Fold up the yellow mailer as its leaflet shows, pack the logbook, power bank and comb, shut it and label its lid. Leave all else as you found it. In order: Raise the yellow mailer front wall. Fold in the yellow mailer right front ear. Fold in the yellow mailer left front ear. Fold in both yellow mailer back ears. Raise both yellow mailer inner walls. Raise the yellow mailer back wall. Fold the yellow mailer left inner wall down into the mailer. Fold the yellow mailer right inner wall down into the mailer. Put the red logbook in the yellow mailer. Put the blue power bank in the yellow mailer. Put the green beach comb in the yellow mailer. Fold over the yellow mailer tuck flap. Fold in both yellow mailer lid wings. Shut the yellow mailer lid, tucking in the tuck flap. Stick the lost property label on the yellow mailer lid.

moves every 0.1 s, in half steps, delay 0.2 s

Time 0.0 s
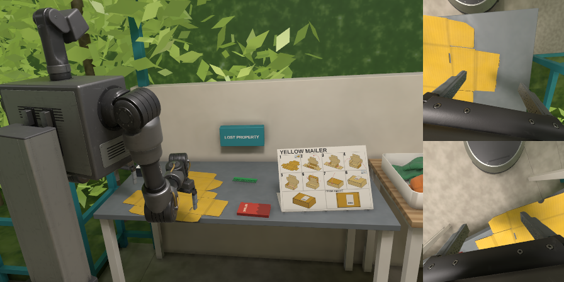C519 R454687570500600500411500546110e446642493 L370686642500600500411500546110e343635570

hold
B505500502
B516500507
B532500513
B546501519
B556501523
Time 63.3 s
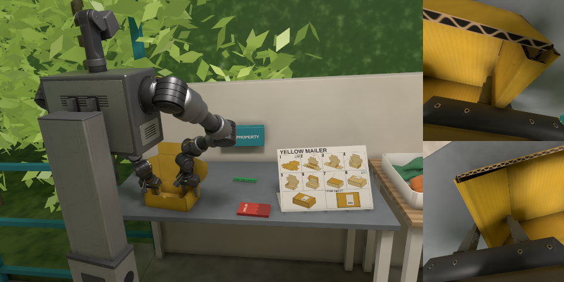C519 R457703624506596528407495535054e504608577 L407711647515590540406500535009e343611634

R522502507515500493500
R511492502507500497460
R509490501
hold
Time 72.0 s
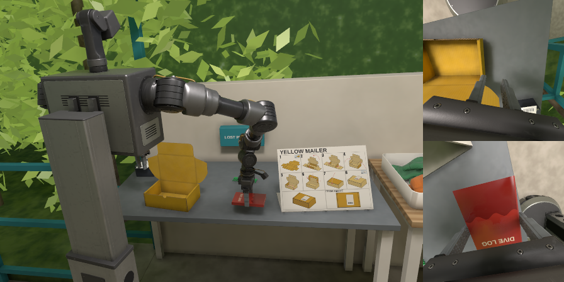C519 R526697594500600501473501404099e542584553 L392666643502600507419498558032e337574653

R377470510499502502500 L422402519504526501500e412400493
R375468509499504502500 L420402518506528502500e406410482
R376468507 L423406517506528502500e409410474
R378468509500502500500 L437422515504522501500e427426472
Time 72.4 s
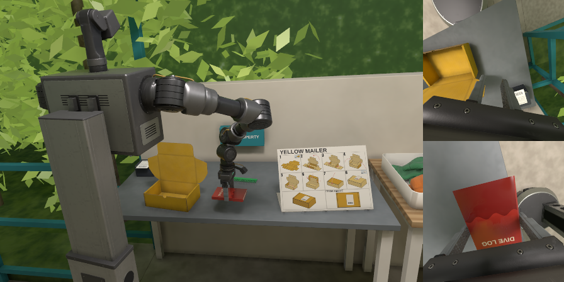C519 R503690597500600501471501404099e538584560 L377647648503599510431495572032e321554654

R377470510500502500500 L456444511503514499500e446450475
R378470511500504500500 L478472507502508501500
R377472510e413504578
R377472510e405488585
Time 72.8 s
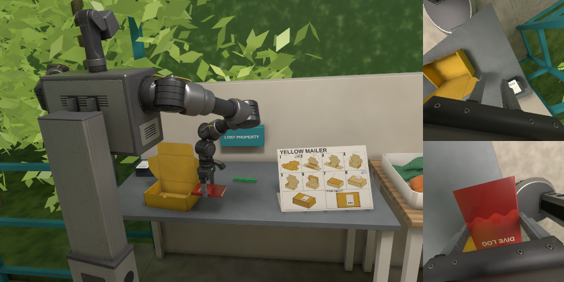C519 R479684598500600501469501405099e527587573 L365632650505599513442493581032e306540649

R375470509497502501500e395470590
R377468510500504500500e387466583
R375468509500504500500e381462574 L498498499
R376468507e377464563
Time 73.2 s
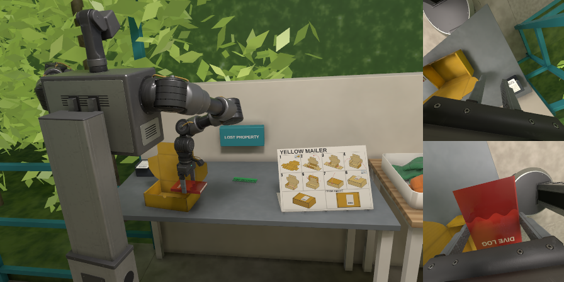C519 R455679601500600500468500405099e509585589 L364631651505599513444492582032e305539649

R382470509499502502500e381470550
R403476507500502500500e403472535
R431482506e425472524
R464490502e457478514
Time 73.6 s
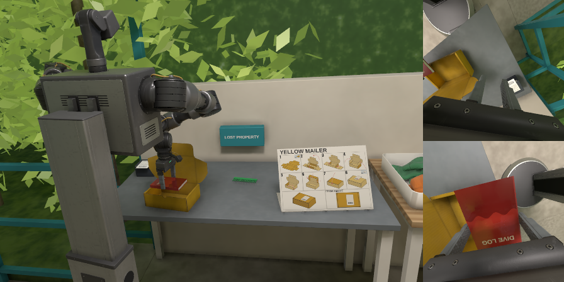C519 R431673603500600500466500406099e486579602 L364631651505599513444492582032e305539649

R487496501
hold
R503498499
hold
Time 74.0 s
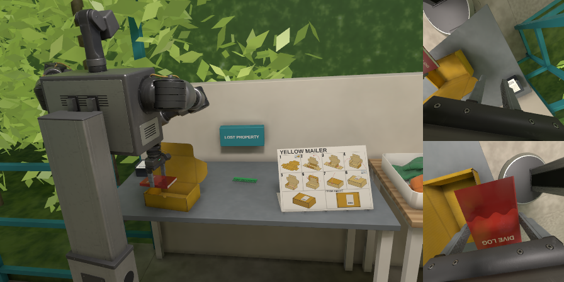C519 R422670603500600500465501406099e476575605 L363631651505599513444492582032e305539649

hold
L498500499
L498500499
L498498499
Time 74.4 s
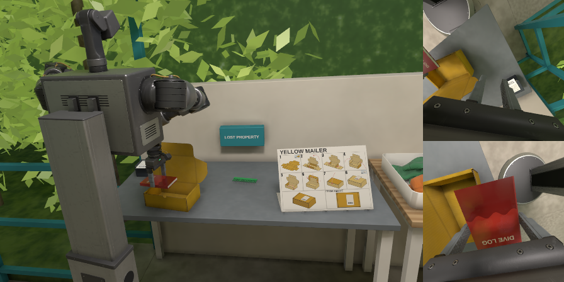C519 R422670603500600500465501406099e476575605 L364631651505599513444492582032e305539649

hold
hold
L500500500
hold
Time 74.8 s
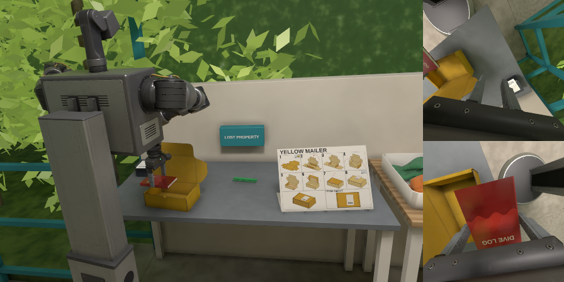C519 R422670603500600501465501406099e476575605 L363630651505599513444492582032e305539648

R506508519
R520524552
R533538583
R538542594499500502500
R536550590
